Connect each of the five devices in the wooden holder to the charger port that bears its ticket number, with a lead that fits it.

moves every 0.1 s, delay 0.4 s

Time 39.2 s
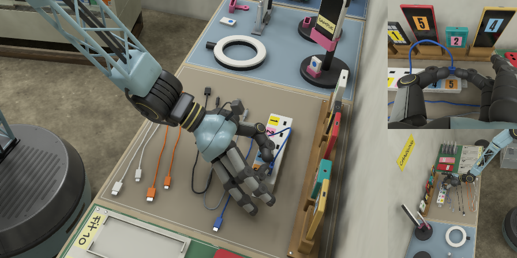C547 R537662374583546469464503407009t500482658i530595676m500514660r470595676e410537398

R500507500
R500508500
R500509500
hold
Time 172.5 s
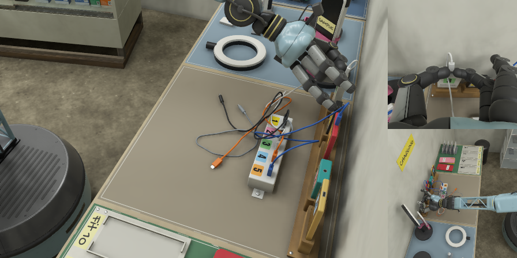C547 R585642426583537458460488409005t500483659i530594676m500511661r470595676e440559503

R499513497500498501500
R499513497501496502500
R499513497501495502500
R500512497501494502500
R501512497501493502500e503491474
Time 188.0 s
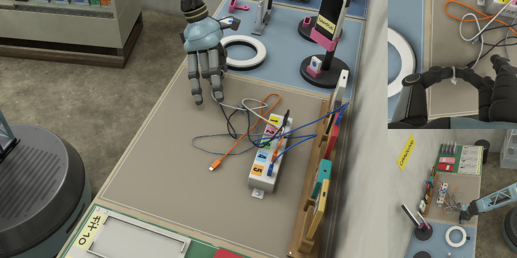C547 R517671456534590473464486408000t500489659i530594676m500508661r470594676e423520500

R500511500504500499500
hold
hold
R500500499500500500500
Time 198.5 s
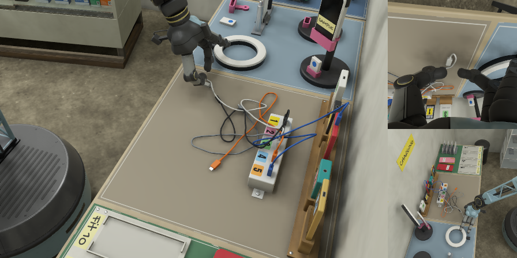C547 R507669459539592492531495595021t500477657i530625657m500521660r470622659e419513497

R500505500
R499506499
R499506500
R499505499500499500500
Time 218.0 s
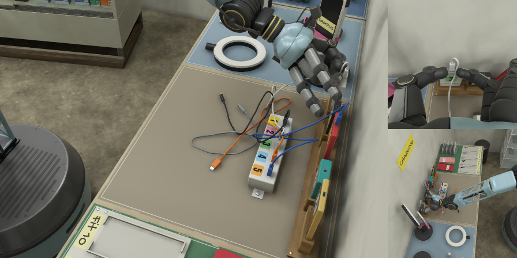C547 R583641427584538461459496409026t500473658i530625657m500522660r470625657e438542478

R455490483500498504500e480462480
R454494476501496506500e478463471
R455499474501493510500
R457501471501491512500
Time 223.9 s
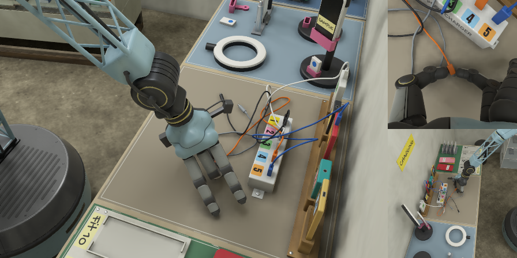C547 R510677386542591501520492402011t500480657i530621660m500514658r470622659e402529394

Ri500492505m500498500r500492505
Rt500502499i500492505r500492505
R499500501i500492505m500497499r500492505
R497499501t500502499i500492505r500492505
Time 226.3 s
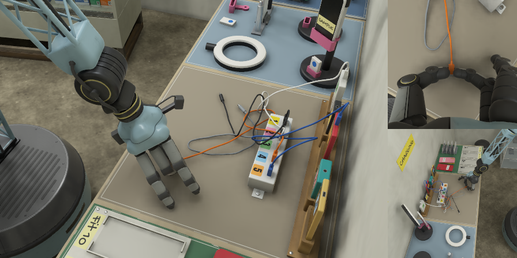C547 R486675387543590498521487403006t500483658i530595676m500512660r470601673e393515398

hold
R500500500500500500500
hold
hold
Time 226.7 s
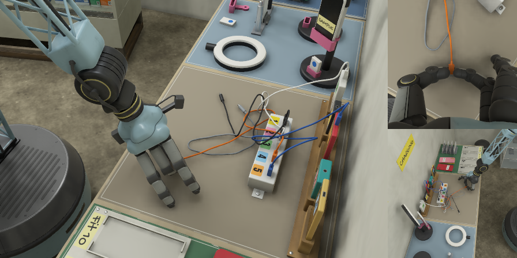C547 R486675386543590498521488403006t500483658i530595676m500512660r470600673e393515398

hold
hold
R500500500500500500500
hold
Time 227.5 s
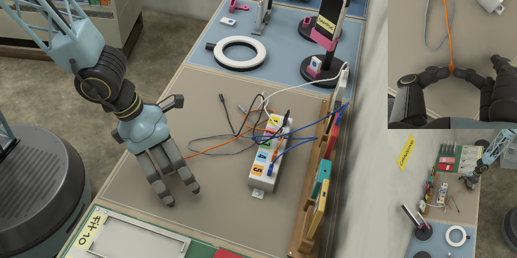C547 R486674386543590497521486403006t500483658i530595676m500512660r470597675e394514399

Rt500499500m500500501r500501500
Rm500501500r500500499
Rt500499500r500499500
Rt500498500m500502500r500499500
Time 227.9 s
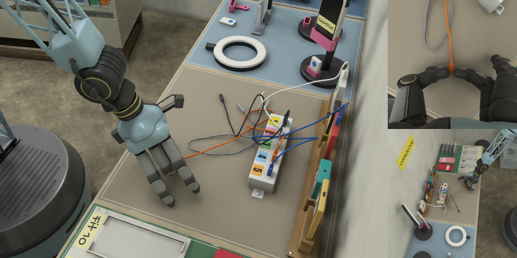C547 R486674386543590497521486403006t500483658i530595676m500512660r470598675e394514399

Rt500498500m500503500
Rt500495500i500504498m500506500r500502499
Rt500497500i500515492m500506500r500509495
Ri500517491r500518490
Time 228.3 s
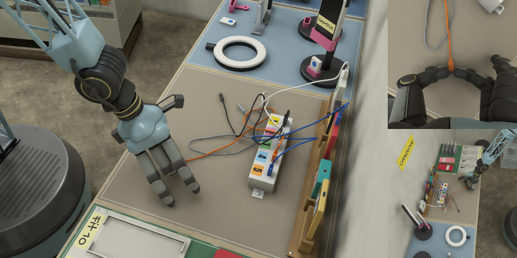C547 R486674386543590497521486403008t500482658i530595676m500512660r470598674e394514399

Ri500516490r500519488
Ri500514490r500517488
Ri500513490
Ri500509493r500506495
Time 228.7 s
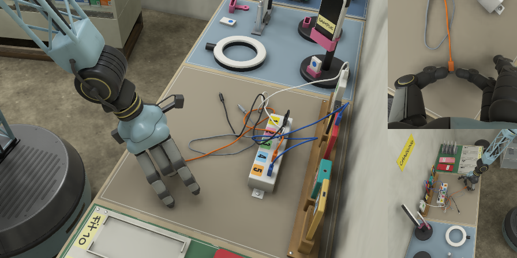C547 R486675386543590497521487403017t500478658i530609669m500519660r470611668e394515399

Ri500505496
hold
Rr500501499
hold
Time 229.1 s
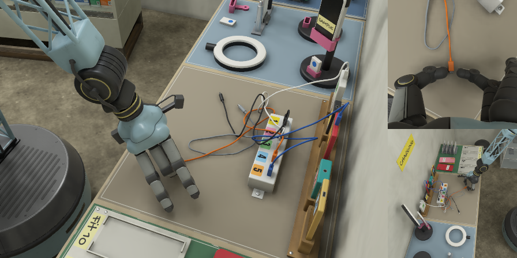C547 R486675386543590497521487403018t500478658i530622659m500519660r470623658e394515399

R500501501
R500503502500500501500
R500501502499500504500
R501497502498500507500
R502495501497501512500
R503497501496501516500
R504499501495501519500
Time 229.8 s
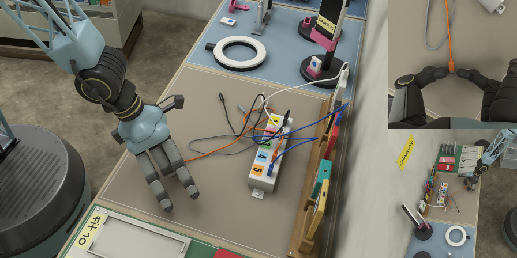C547 R485675387541591497522487403018t500478658i530624657m500519660r470624657e395515400

R504499502495500519500
R504499502495500520500
R504500501494501520500
R505500501494501520500
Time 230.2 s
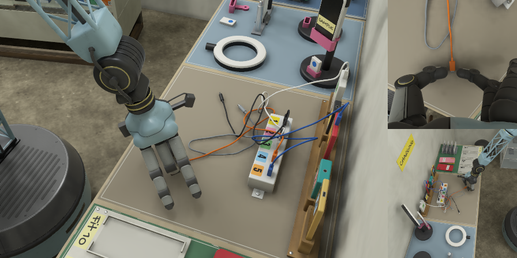C547 R486674387524597493523487403018t500478658i530624657m500519660r470624657e403515409

R505501502495500520500
R504501501495500519500e527530514
R504501500495501518500e525532513
R503500501496501515500e521529512
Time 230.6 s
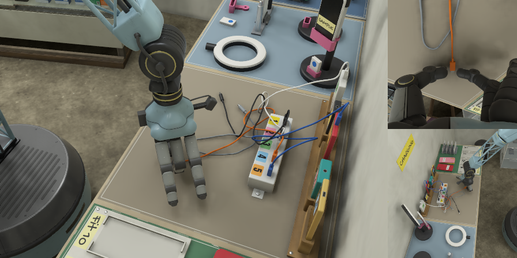C547 R487674388497599487525488404018t500478658i530624657m500519660r470624657e414522418

R502501501497500511500
hold
R500500501499500502500
R500499500
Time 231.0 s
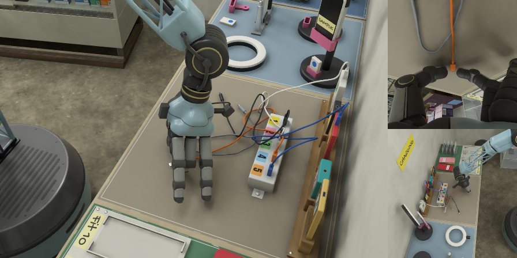C547 R488674388471594481527490404018t500478658i530624657m500519660r470624657e424534423

hold
hold
hold
hold
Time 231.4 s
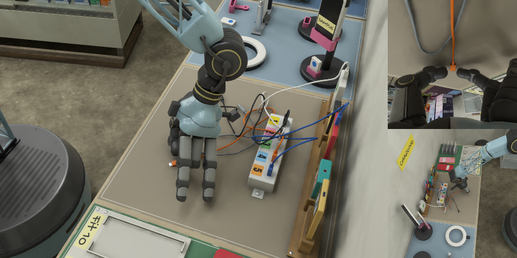C547 R488674388464591480528490405018t500478658i530624657m500519660r470624657e427537424

R499499499
R498499498500499500500
R498500498
R498502498
R499504499
R499505500
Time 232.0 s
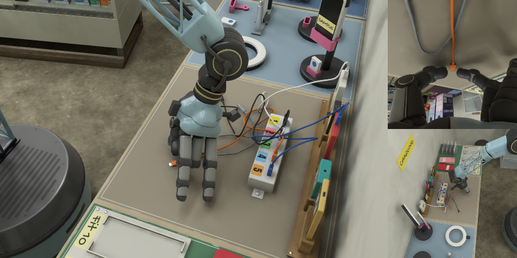C547 R488674388464591479528490405018t500478658i530624657m500519660r470624657e426537424

R500506500
R500506500
R500505500
R500500500
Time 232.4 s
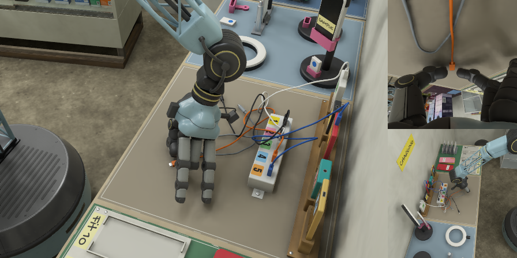C547 R487675387464591479529490405018t500478658i530624657m500519660r470624657e427537424

hold
hold
hold
hold
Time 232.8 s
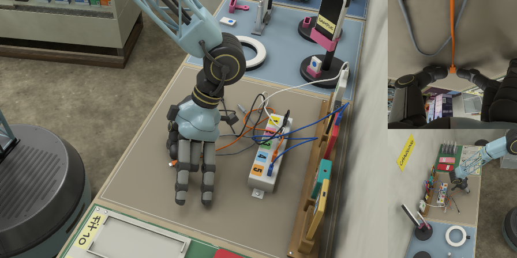C547 R487676388464591479529490405018t500478657i530624657m500519660r470624657e427538424

hold
Rt500502500m500498500
Rt500505500m500495500
hold
Rt500504500m500495500
Rt500504500m500495500
Rm500495500
Rt500499499m500499499
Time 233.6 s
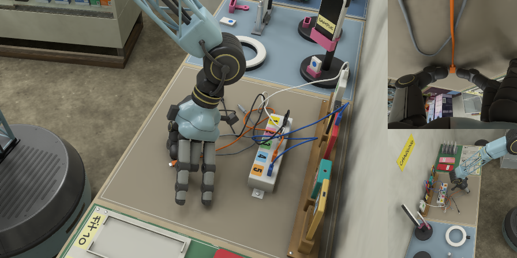C547 R487676388464591479529490405013t500481658i530624657m500516660r470624657e427538424

R500500500t500501498i500497502m500496497r500497503
Ri500494505r500494505
Rt500503499i500493506m500496498r500493506
Ri500493506m500495498r500492506
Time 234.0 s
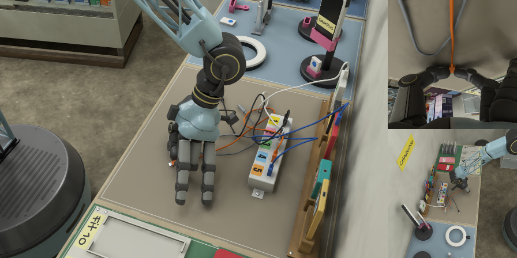C547 R488676387464591479529490405007t500483658i530624657m500513661r470624657e427538424

Ri500492506m500496499r500492506
Rt500502499i500492506r500492506
Rt500504498i500493505m500494497r500492505
R500499500t500505498m500492496r500494504
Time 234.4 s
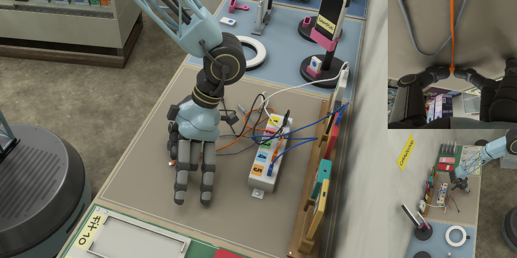C547 R488676388464591479529490405006t500483657i530618663m500512659r470618663e427538424

R500497500t500506497i500497502m500491495r500498501
R499492500500500498500t500507497m500490495r500501499
R500488499500501495500t500507496m500489494r500502499
R500482498500503491500t500508496i500498501m500488494r500501500
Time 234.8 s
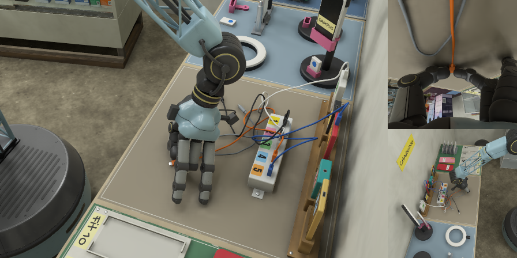C547 R488676387464591479529489405006t500483658i530613666m500512660r470608669e427538424

R502481496500504487500i500497502m500487493r500497502
R504478494500505485500t500509495i500495503r500495503
R507478492500505483500i500494503m500486492r500495503
R510478489500505482500t500510494i500495503m500485491r500494503
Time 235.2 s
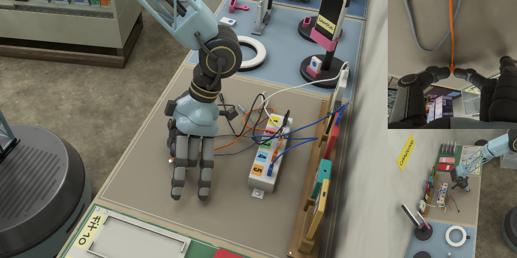C547 R488671387470593479526487404006t500483658i530610668m500512660r470610668e423531424

R513478487500505482500i500494503r500495503
R516477484500505482500t500511494m500484491r500496502
R519477482500505482500i500495502m500484490r500496502
R523477480500505482500t500512493i500496502m500482489e484487491
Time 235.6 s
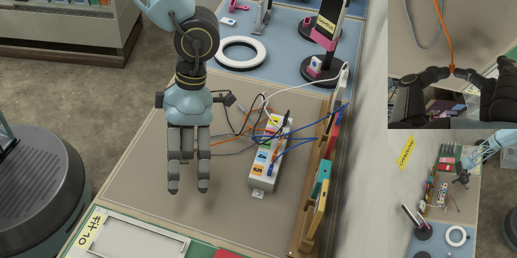C547 R491662384492597479516481403006t500483658i530604672m500512660r470604672e414518423

R526478478499506482500i500496502r500496502e487492491
R530479476499506482500t500512492m500481488e490495492
R531479476500505482500t500513492i500499500m500480488r500499500
R534480475500505482500i500502499m500480487r500502499
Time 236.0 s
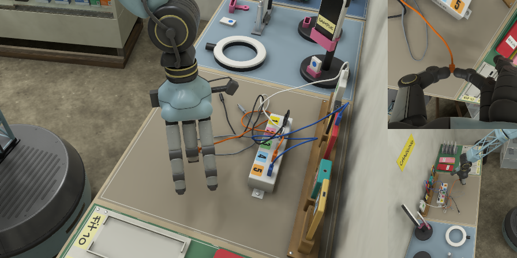C547 R501651375519596478501477403005t500484658i530598674m500512660r470599675e406510421

R536481473499505482500t500514491i500504498m500479487r500504498
R538483474499505482500i500505498m500478486r500505498
R538484474499505481500t500515490i500505498r500504498
R538485474499505481500m500477485r500503498
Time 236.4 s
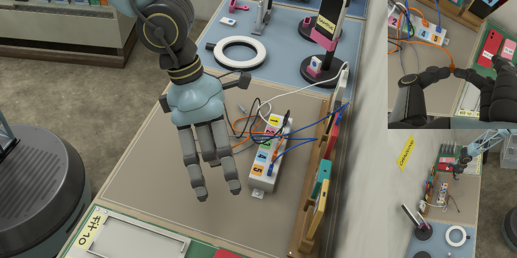C547 R513643365538589475489478403005t500484658i530597675m500512660r470597675e403509417

R537487475499505481500
R536489477499506481500t500516490m500476484
R534492479499506481500
R531494483499505482500t500517489i500499500m500475483r500499501
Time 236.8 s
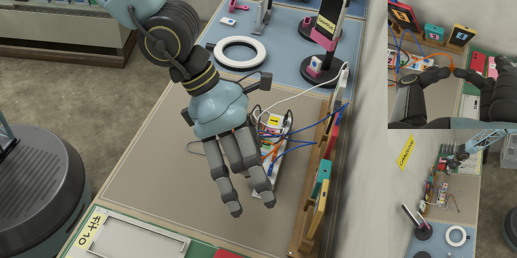C547 R532635352559574470475481405005t500484659i530603672m500512660r470602673e405514414

R527497485499505482500
R521499487499505483500t500518488i500498501m500474482r500498501e520520509
R516502492499504485500t500518487m500473481e518518510
R510503496499503489500t500519487i500498501m500471479r500498501e513514508
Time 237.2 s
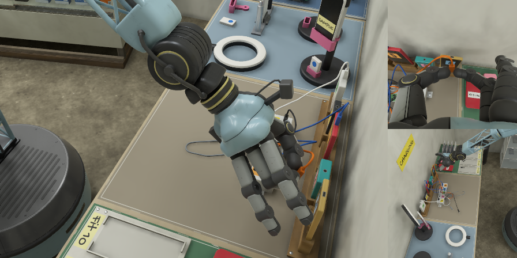C547 R544631345572559464465487407005t500484659i530603672m500512660r470603672e411522413

R505502498499503493500e508509505
R502501499t500520486i500498501m500470478r500498501e505505503
Re502502502
Rt500521486i500498501m500469477r500498501
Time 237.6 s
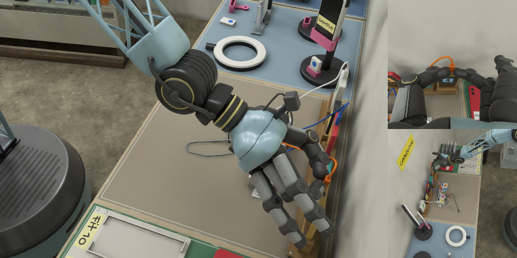C547 R552631340581542459457495410005t500484659i530601673m500512660r470600673e417529415

hold
Rt500522485i500497501m500467476r500498501
Rt500522484m500467475r500498501
Rt500523484i500498501m500466474r500498501
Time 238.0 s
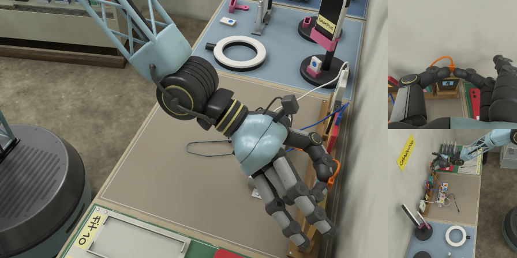C547 R552631340581540458456495410005t500484659i530599674m500512661r470599674e418530416

R500500501501499499500
R500502502
R499505502501498499500t500524483i500498501m500465473r500498501
R500506503502497500500
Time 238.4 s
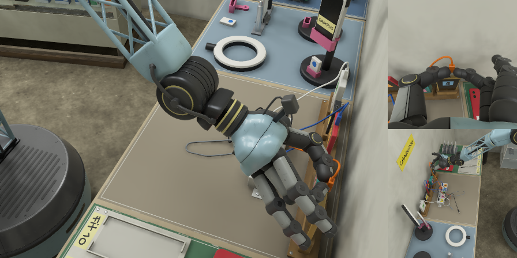C547 R552631340581540458456495410005t500484659i530596675m500512661r470597675e418530416

R499506502502497500500
R499505501t500522484m500467474r500498501
R500504502501499499500t500521485i500498501m500469477
R500503501t500517488i500495502m500474482r500495502
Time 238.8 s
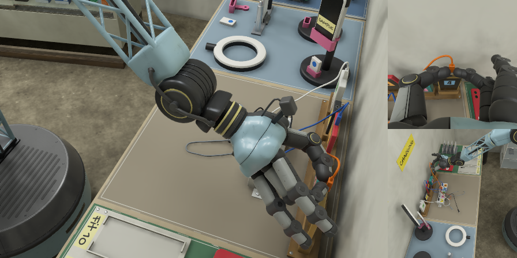C547 R552633341583540461459497409005t500484660i530595676m500512662r470596676e417531412

R499502500t500514490i500494502m500479486r500495502
Rt500513492i500497501m500481488r500497501
Ri500501500r500501499
Ri500503499r500503499
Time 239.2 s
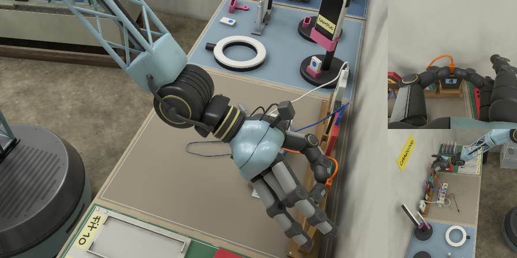C547 R552634341584540463460499408005t500484660i530593677m500512662r470593677e416532410

hold
R500501500i500502499r500502499
hold
R500501499500500501500
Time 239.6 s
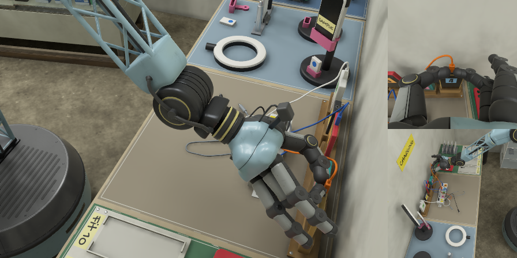C547 R552635342584540463460499408005t500484660i530592678m500512662r470592677e416532409

R500501499
hold
hold
hold
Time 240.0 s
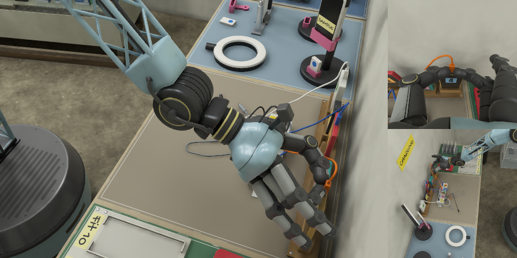C547 R552635341584541463460498408005t500484660i530593677m500512662r470593677e416532409

R500500500
R500501500499500500500
R500502500
R500503500
R500503500
R500504500t500515490i500501500m500478485r500501500
